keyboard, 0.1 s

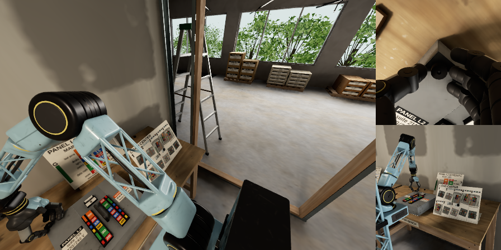R -663 720 223, 0 100 0, -12 0 99, 33, tips 0 -29 175, 30 26 178, 0 27 178, -30 26 178. Base. Camera 836, 0 56 83, 100 0 0

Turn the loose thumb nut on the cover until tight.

> r1 q10 x1
